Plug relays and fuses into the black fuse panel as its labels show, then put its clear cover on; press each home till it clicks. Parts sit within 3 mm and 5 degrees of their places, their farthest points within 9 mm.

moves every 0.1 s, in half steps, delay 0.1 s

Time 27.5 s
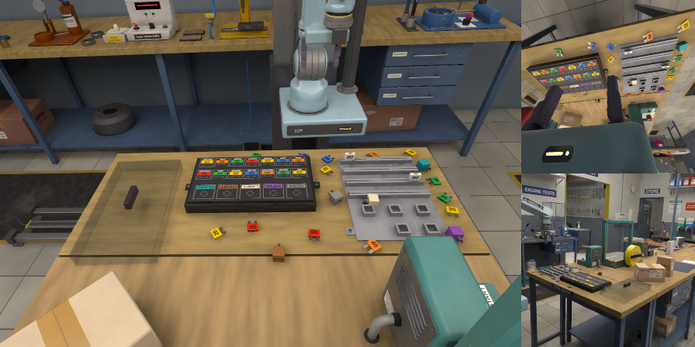C541 R543585456500600499600500501072e539516536

hold
B500497500
B500490500
B499480500
B499469500
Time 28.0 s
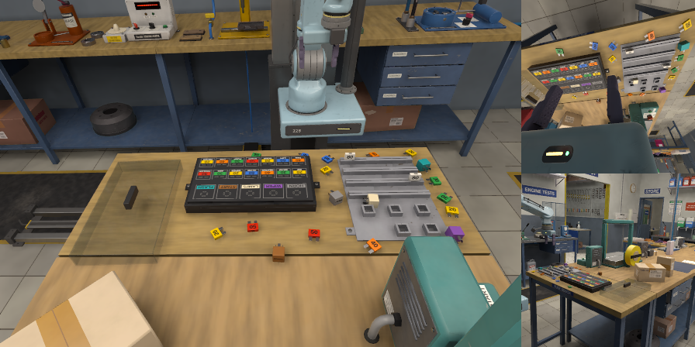C541 R539585457500600499600500501072e535516536

B499460500
B499452500
B499445501
B498440501
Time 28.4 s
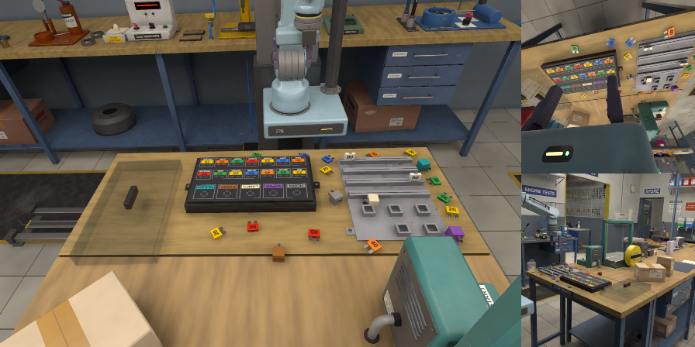C541 R519585457500600499600500501072e515516536

B498437500
B498436500
B498436500
B498437500
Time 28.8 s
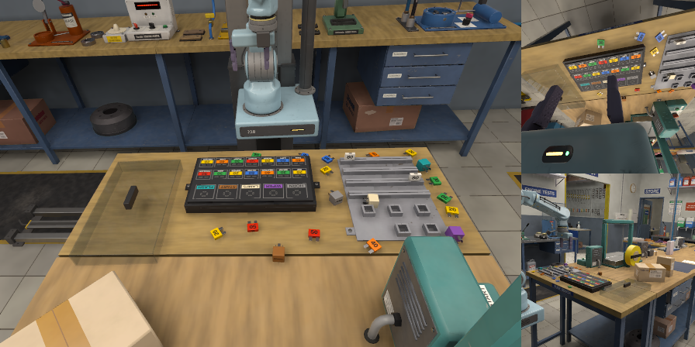C541 R491585458500600499600500501072e487516537

B498439500
B499445501
B499452501
B498459500
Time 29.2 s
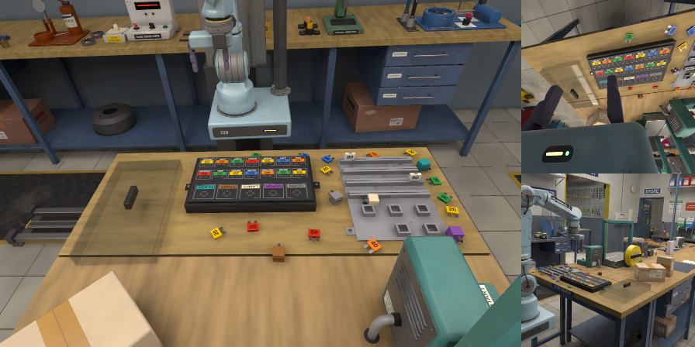C541 R466585458500600499600500501072e462516537

B499467500
B500476500
B499486500
hold
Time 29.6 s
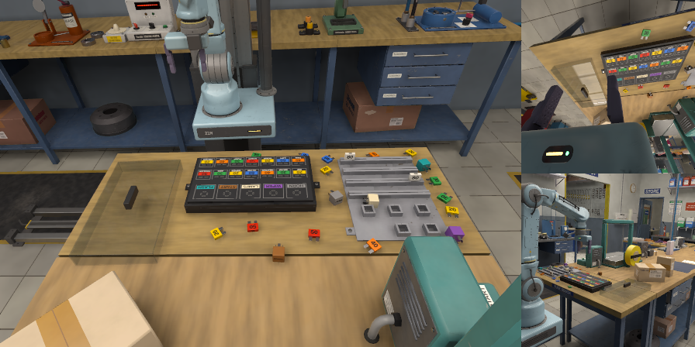C541 R455585458500600499600500501072e452516538

hold
hold
hold
hold
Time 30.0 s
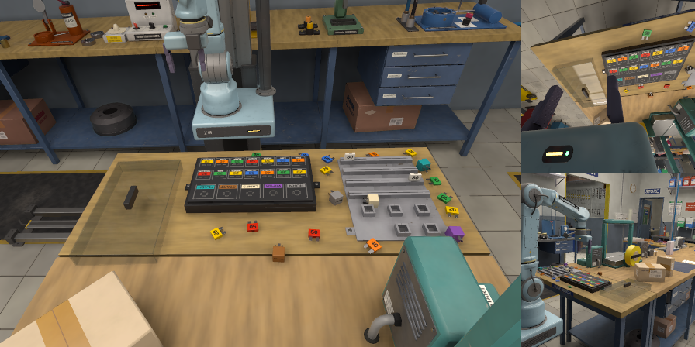C541 R455585458500600499600500501072e451516538

hold
E505500
E526500
E558500
E587500
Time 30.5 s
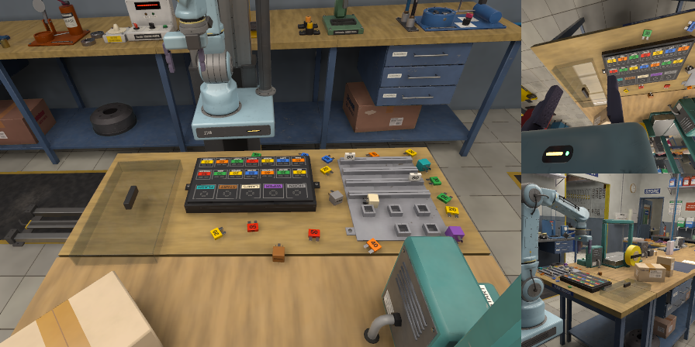C541 R455585458500600499600500501072e451516538

E601500
E594500
E568500
hold
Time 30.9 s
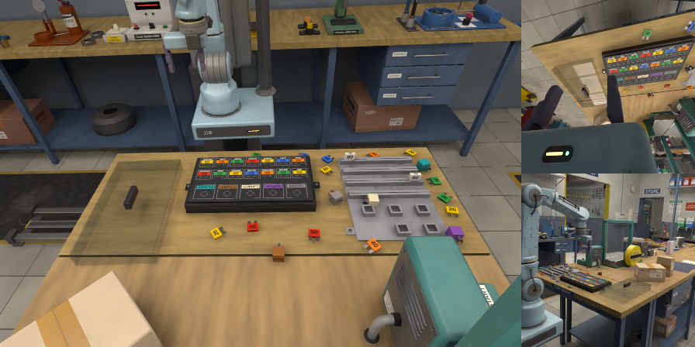C541 R455585458500600499600500501072e451516538

hold
hold
hold
hold
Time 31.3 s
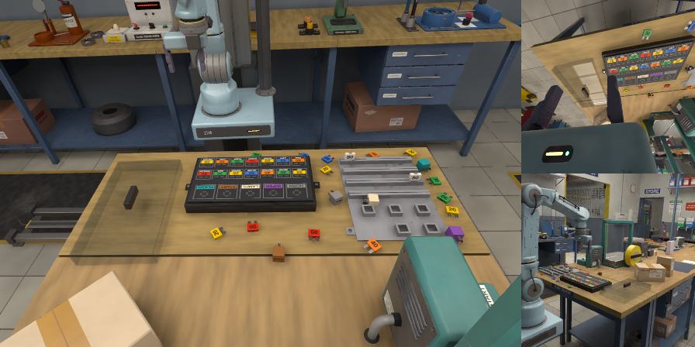C541 R455585458500600499600500501072e451516538

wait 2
R500496500
R500482500e500482500
R500466500e500464500
R500456500e500456500
R500448500e500458502
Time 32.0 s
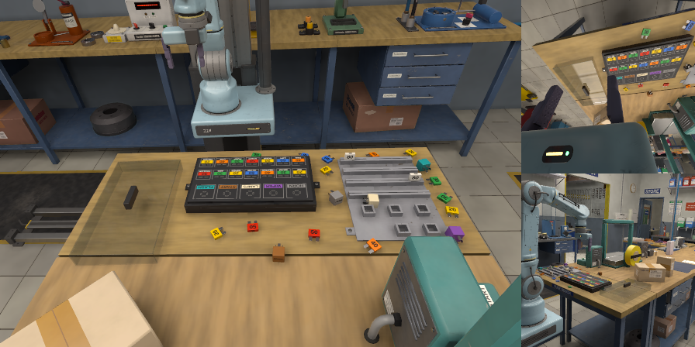C541 R455580458500600499600500501072e451510538

R500452500e500460502
R500458500e500460500
R500460500e500460500
R500462500e500460500
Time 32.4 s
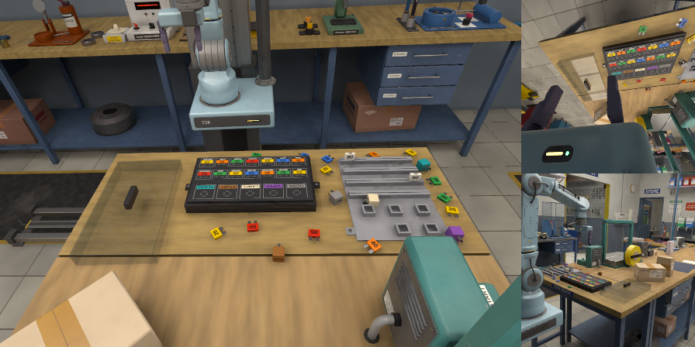C541 R455569458500600499600500501072e451502538

R500462500e500458500
R500470500e500460498
R500480500e500468498
hold
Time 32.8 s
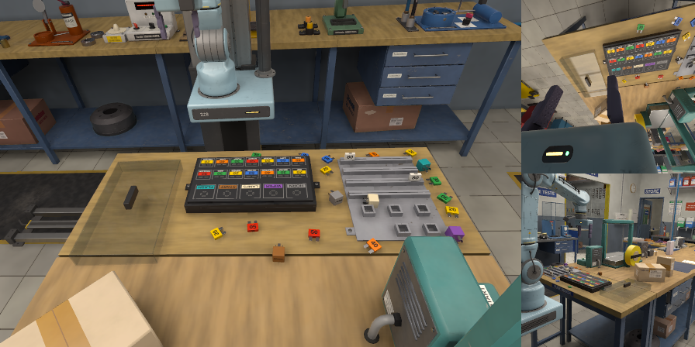C541 R455562458500600499600500501072e451493538

hold
hold
hold
hold
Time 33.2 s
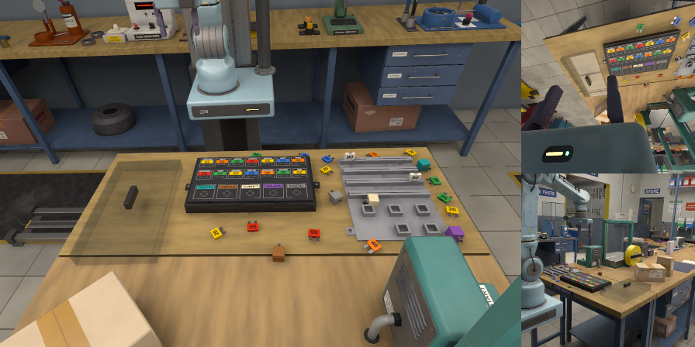C541 R455562458500600499600500501072e451493538

R500486500
R502476500500502500500
R508486499500516498500
R517504494498530498463
R531526491498536496500
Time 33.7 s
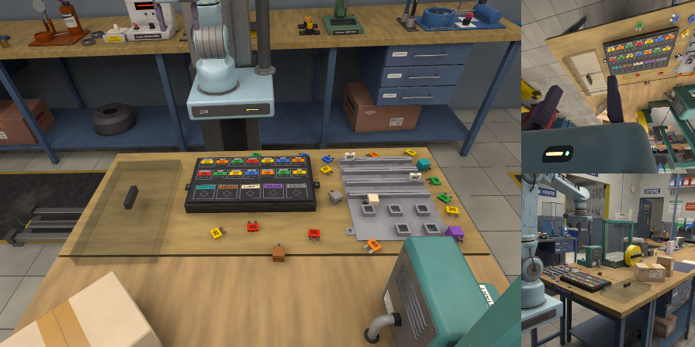C541 R456559458501600499600499493072e451493538

R543544491498536496500
R547552489500536496500
R550552487500538496500
R549552489500538496500
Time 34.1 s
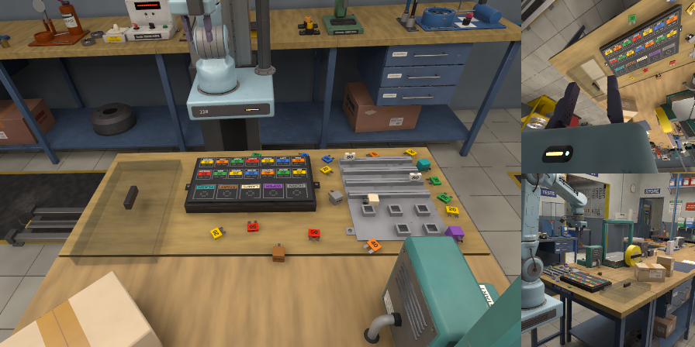C541 R465568456504600498594496466035e452493533

R547552489498538496500
R547554489499538494500
R549554489501538494500
R547552489500538496500
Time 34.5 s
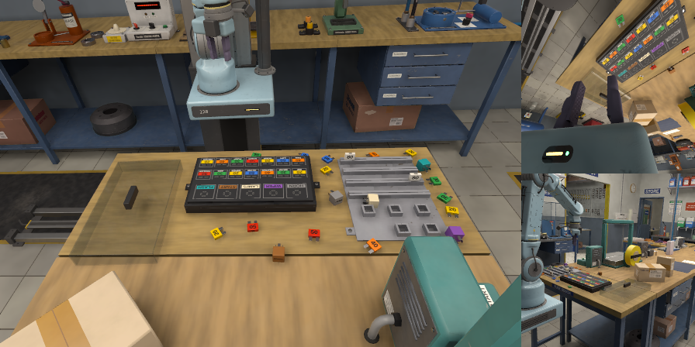C541 R476580453507600496580492440035e454495525

R548552487500538496500
R547554489501536494500
R547554489503536494500
R547554489503538494500
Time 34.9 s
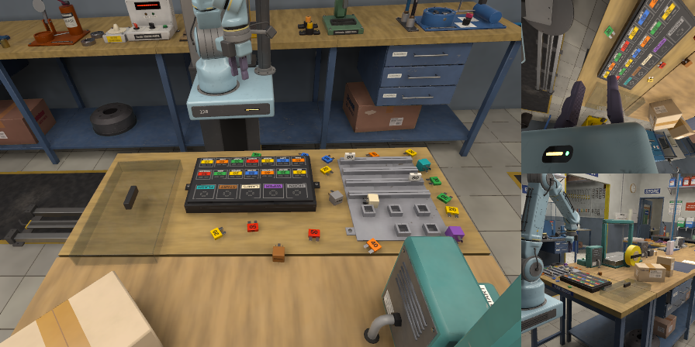C541 R487592451509599495560491420035e458497515

R547556489501538494500
R545556489501536494500
R547556489503536494500
R548556487503538494500
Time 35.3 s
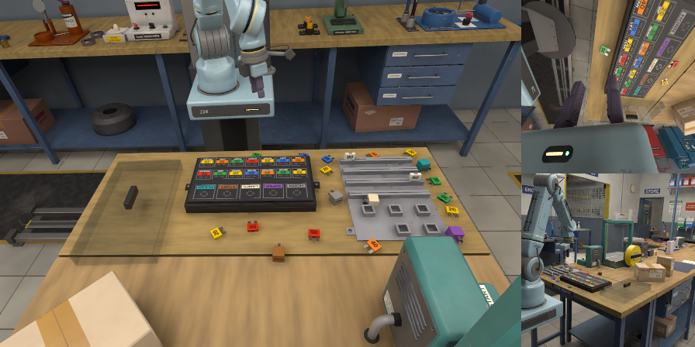C541 R497604448512599494534490407035e464501505

R547556489503538494500
R547556489503536494500
R547556489503536492500
R547558489505538492500
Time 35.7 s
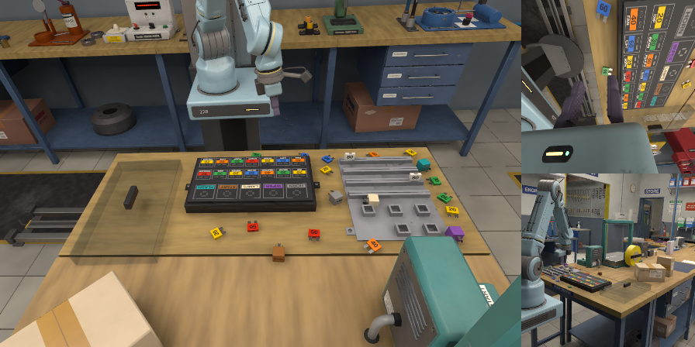C541 R507615446514599493510492401035e471506498

R547558489505536494500
R548560487503536494500
R545560489503536492500
R533562492505536492500
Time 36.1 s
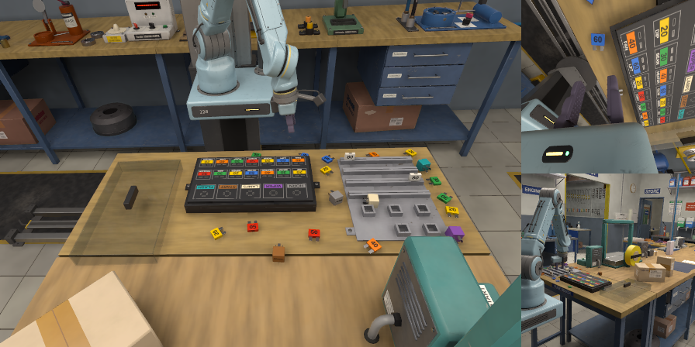C541 R519630443517598492478496403035e485516487

R523560494505532494500
R512538497502520496500
hold
R498500502
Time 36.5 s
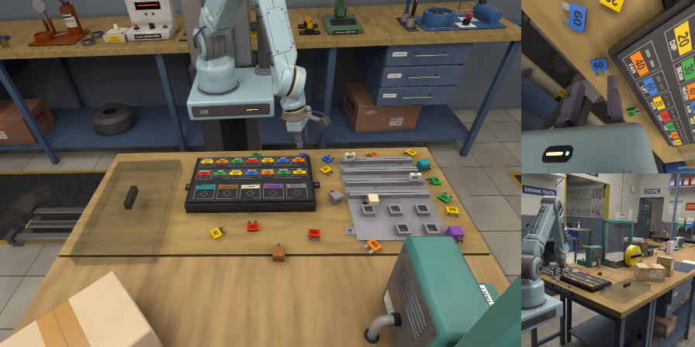C541 R523640442519598491459500409035e489522483

hold
hold
hold
R500510500
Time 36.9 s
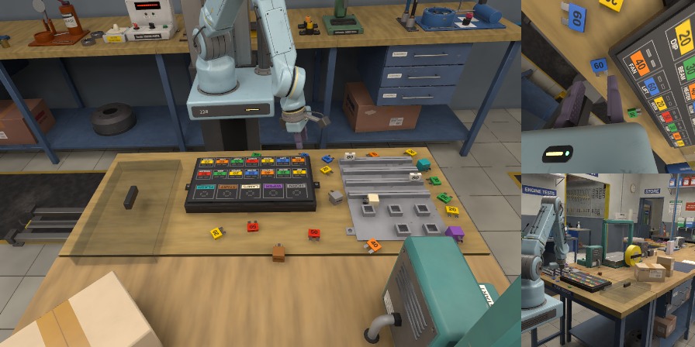C541 R523641442519598491459500409035e489522483

R498524500
R498534500500502500500
R500538500
R500536500
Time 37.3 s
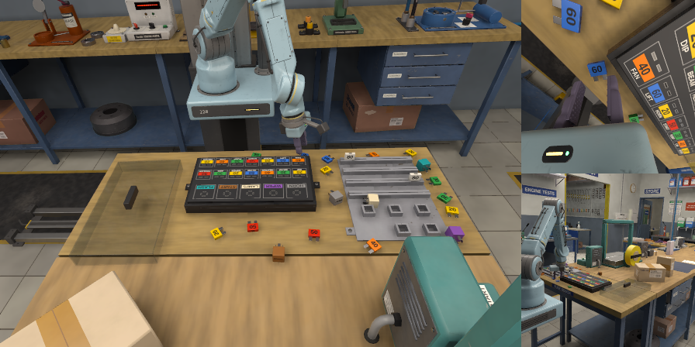C541 R523647442519598491459500409035e490526479

R500530500
R500522500
R500514500
R500508500
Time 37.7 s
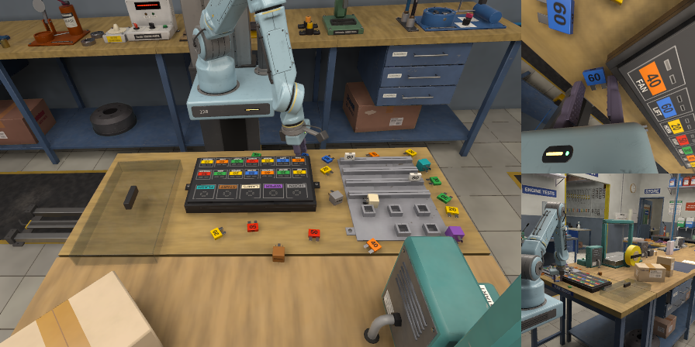C541 R523652442519598491459500409035e491530475

hold
hold
R500500500500500500482
hold
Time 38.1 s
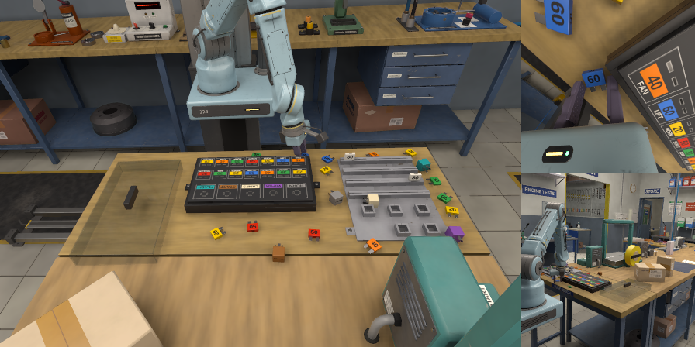C541 R523653442519598491459500409032e491530475

hold
hold
hold
hold
R500480500
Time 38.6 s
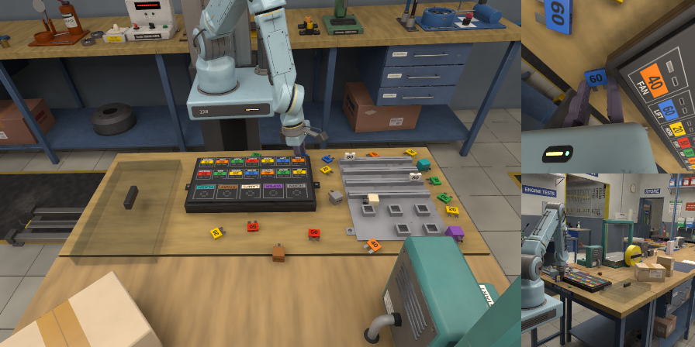C541 R523653442519598491459500409026e491530475

R500460500
R500442500
R500438498500502500500
R497450488500512500500e493472529
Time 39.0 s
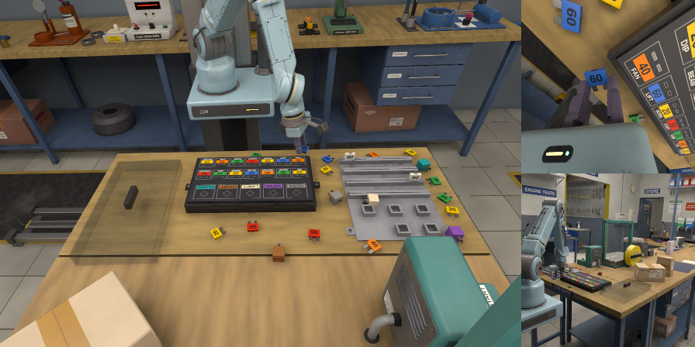C541 R523641442519598491458500409026e489522482

R495468473500524500500e500488516
R489486453500532500500
R485498440500536500500
R486512448500534500500
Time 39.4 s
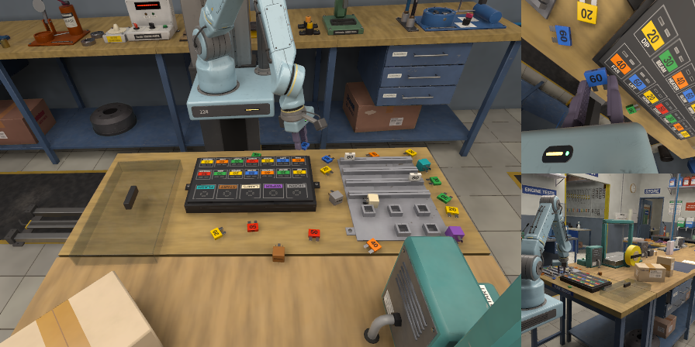C541 R520637433517598487439500421026e490522483

R492520465500530500500
R496518483498516500500
R499512494498504500500
hold
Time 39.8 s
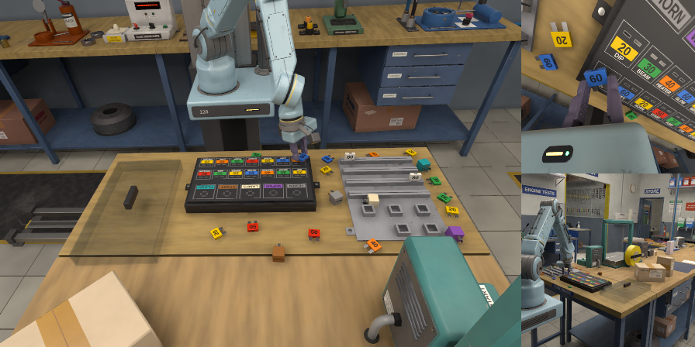C541 R519641428515598484428500430026e493526481

R500502502500500500500
hold
R500500500
hold
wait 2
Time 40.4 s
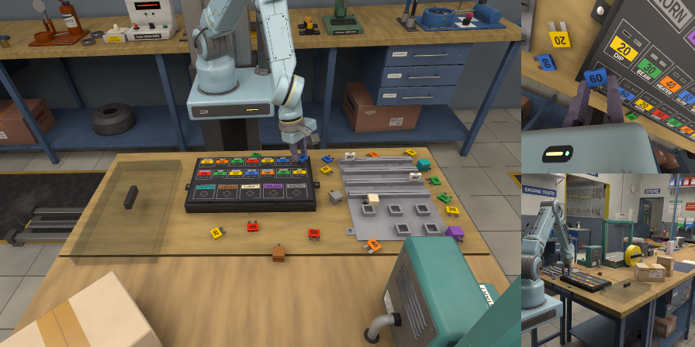C541 R519641428515598484428500430026e493526481

R500504500
R500508500500498500500
R500510500
R500508500
R500508500
